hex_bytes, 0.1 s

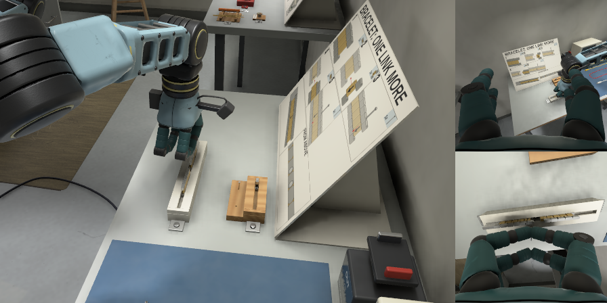R -73 476 623, -4 100 1, -23 0 -97, 0, tips 19 -5 109, 19 6 109, -19 6 109, -19 -6 109. L -172 135 838, 89 30 -36, -41 15 -90, 112, tips 19 66 131, 19 -66 131, -19 -66 131, -19 66 131. Base. Camera 527, 2 60 80, 100 -3 0

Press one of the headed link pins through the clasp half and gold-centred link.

8058037FF80C7FE8E6FFF800800800800800800800800800800800800800800800800800800000800800800800800800800800800800800800800800800
